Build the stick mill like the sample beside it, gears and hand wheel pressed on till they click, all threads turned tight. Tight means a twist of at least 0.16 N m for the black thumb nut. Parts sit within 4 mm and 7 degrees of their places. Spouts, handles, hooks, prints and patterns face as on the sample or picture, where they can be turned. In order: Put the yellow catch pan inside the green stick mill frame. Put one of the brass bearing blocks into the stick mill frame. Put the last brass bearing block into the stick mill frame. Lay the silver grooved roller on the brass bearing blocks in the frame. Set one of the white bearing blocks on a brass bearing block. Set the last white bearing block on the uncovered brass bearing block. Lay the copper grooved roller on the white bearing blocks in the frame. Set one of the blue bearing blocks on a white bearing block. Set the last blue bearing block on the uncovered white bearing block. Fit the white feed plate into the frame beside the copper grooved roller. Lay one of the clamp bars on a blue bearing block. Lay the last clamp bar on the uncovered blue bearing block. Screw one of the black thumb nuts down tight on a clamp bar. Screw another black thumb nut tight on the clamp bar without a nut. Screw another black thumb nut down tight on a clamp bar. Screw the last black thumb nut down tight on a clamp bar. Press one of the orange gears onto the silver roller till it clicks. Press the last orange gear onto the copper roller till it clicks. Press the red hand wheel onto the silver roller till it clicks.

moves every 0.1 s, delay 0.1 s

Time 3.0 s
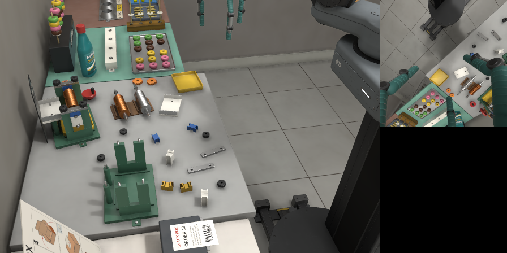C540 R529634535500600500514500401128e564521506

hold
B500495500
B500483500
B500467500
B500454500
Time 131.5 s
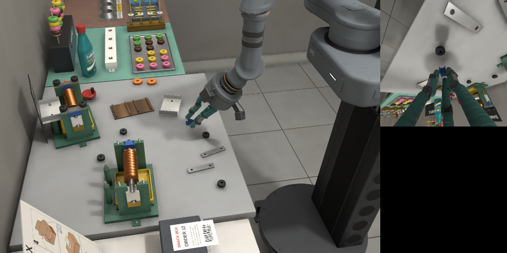C540 R506692492450583525498528404022e548572478

R481477458500491500500
R478480452501490500500
R477482449501489500500
R478482448500489500500
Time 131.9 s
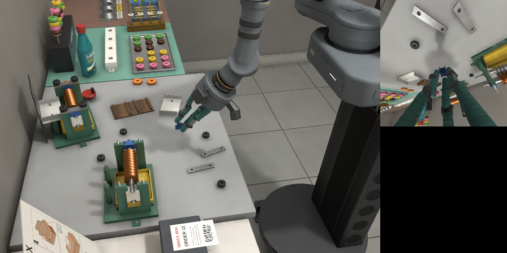C540 R496681472447583518513528405022e547564472

R478481449499489500500
R477481449500489501500
R477482448500489501500
R477482447500489501500
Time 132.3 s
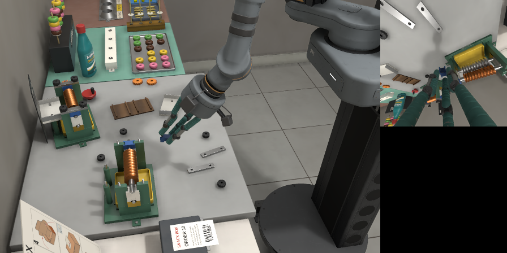C540 R486673449445583509528528408022e543559464

R478481449500489501500
R478482449499489500500
R478484449499489500500
R478488451500489501500e489497475
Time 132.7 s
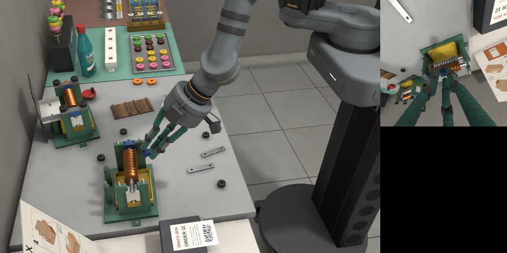C540 R477666430444583500541528413022e538555455

R481494457500491501500
R486502465500493501500
R491509480500495501500
R495512491
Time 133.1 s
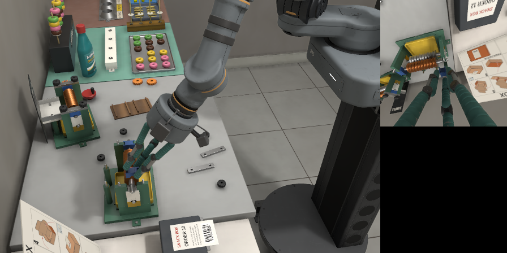C540 R468664409445583493553528420022e534556444

R498510497
R500507499
hold
hold
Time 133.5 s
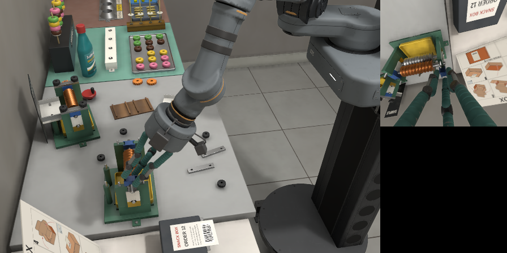C540 R468668408444583492554529421022e532560442

hold
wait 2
R500501500
R500501501499499499500
R500502501
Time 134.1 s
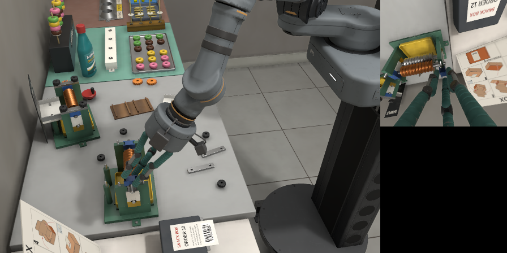C540 R468668408444583492554529421022e532561443

R500503501
R500504499500500499500
R500505500
R500507500
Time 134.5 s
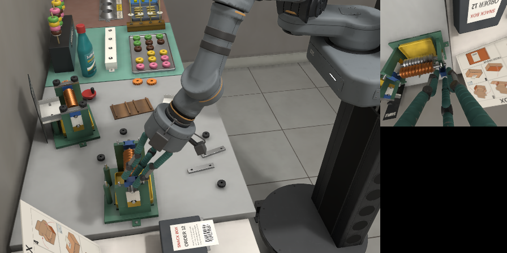C540 R468669408445583491555527421022e532561443

R500507500
R500506499
R500506499
R500505500
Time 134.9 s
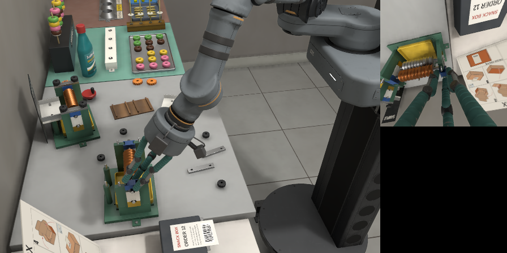C540 R468672408446584491555527421022e531564443

R500503500
hold
R500501500
hold
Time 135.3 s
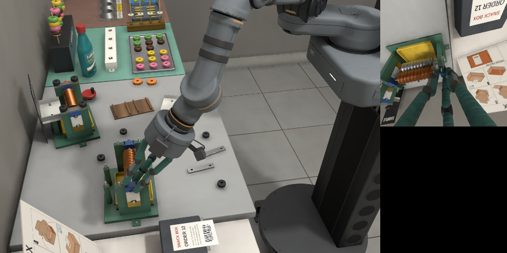C540 R468674408446583491555527421022e531565443

hold
hold
R500500499500500500504
hold
hold
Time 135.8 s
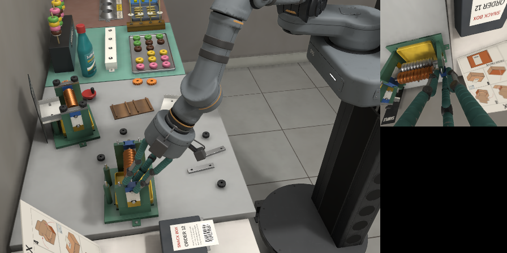C540 R468674408446583491555527421022e531565443

hold
hold
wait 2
R500495500
R501489502
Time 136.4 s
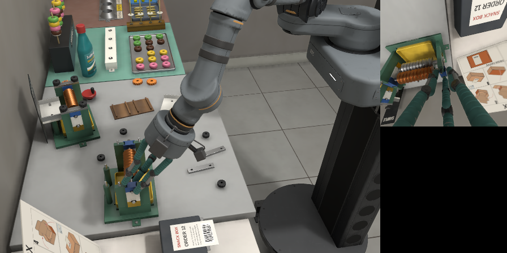C540 R468674408446583491555527421026e531565443

R502483509500501499500
R503481518500503498503
R504483532499507497500
R506489546499510496500
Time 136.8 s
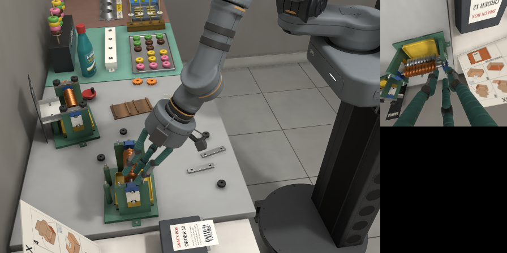C540 R468667412446584491554526420026e532558446

R508494556498511495500
R510499560498512494500
R510503562498513494500
R510507562498513495500
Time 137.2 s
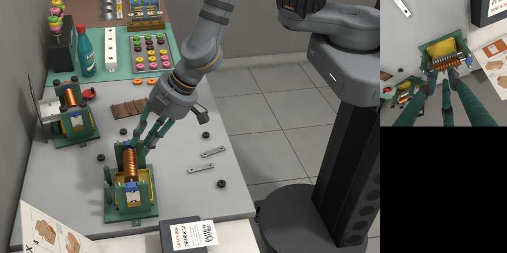C540 R472664434451587497542520411029e533551460

R510511561497512495500
R510514561497513495500
R510518559496513495500
R509521558496512495500
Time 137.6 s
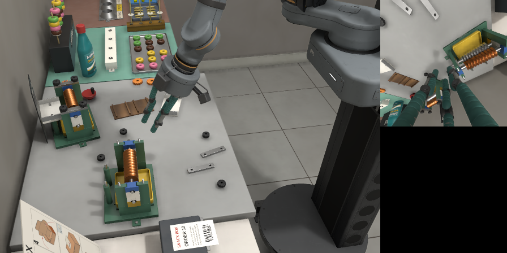C540 R476667458457590501527515405029e534550477

R509521558496512495500
R510521558496513496500
R510522558496513496500
R509520556496512496500
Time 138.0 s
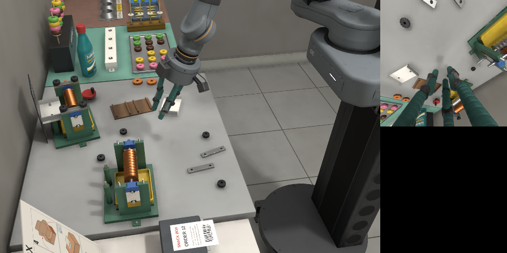C540 R481677486464593504507507400029e534556495

R508518551496511496500
R507516544496509497500
R506512532498507498500
R504506519499504499500
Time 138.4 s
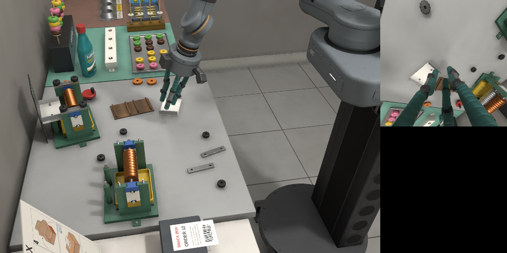C540 R485685509470595503490500400029e533562511

R501502508
hold
hold
hold
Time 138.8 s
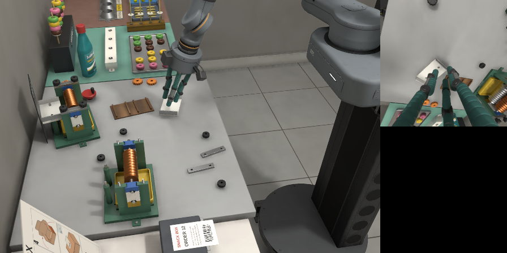C540 R486687514471596503487499401029e534563515

hold
hold
R499504500500501500500
R499509500
R500516500
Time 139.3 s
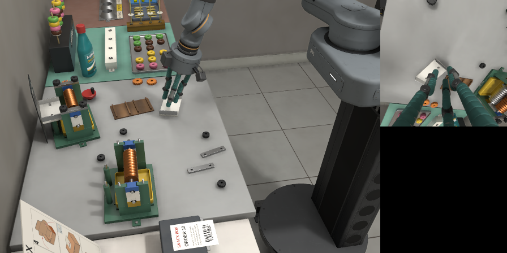C540 R486688514471596503486499401029e533564515

R500520500
R500520500501500500500
R500517500
R500512500
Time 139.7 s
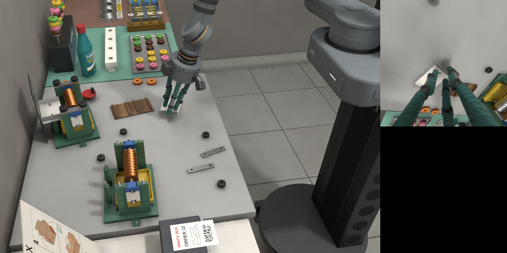C540 R486697514471596504486500401029e533571515

R500506500
R500502500
hold
R500502500499500500471
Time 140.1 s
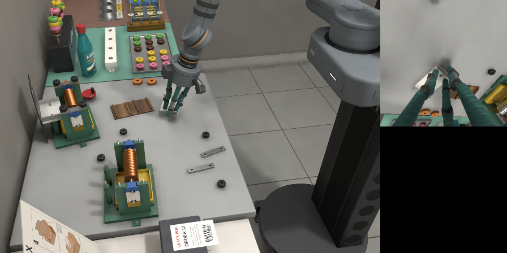C540 R486698514471596505486500401029e533574515

hold
hold
hold
hold
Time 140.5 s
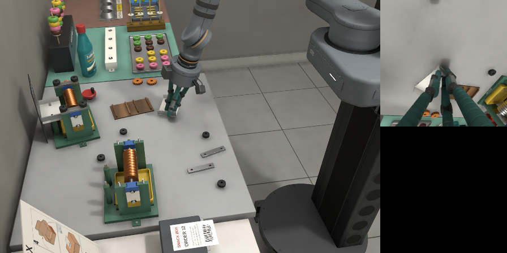C540 R486699514471596504486500401009e533575515

hold
hold
hold
R500500500
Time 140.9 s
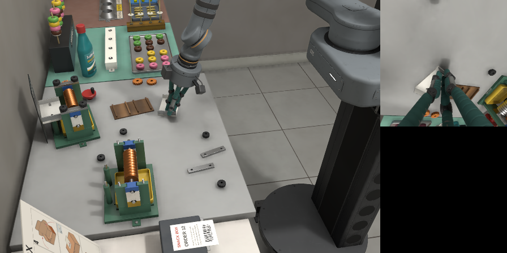C540 R486699514471596504486500401008e533575515

hold
hold
hold
R500496500
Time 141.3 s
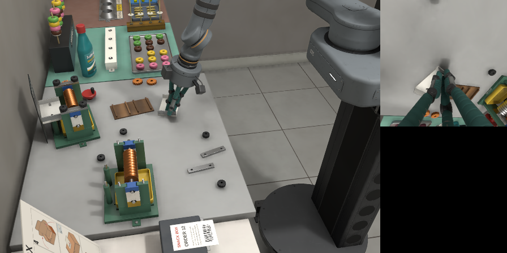C540 R486699514471596504486500401007e533575515

R500490499
R499480496
R496472490501499500500
R493466478501498499500
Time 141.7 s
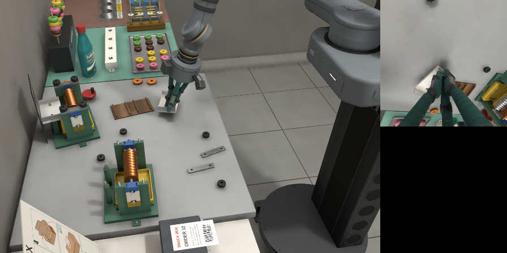C540 R486693513470595503486499401007e533570515

R489463467501497499500
R485464458501496499500
R484467454501496500500
R487475461501497500500
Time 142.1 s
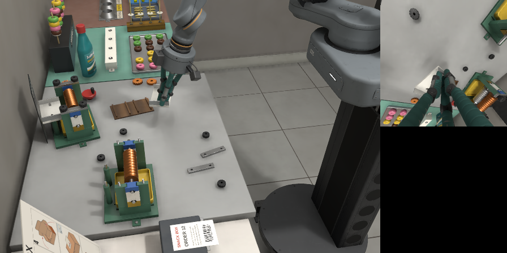C540 R481679500471596502490500400007e528555504

R491482472500498500500
R492485478500498500500
R492486479500498500500
R492487477501498500500
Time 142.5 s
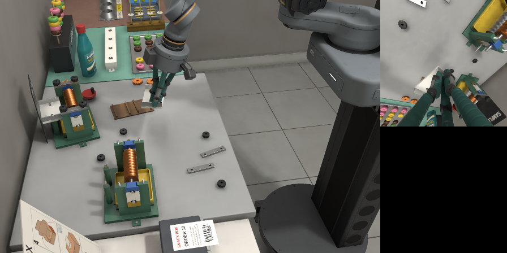C540 R476669486471596501495499400007e523546491

R492488477501498500500
R492488477e504497485
R490489477500498500500
R492488471499497500500
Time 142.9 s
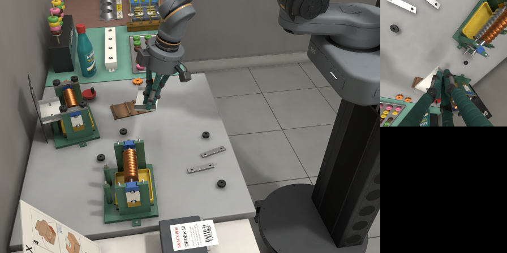C540 R473666476471596502497501400007e522543482

R487488459499496500500
R482494448500496500500
R479497443500495501500
R479499441500495501500
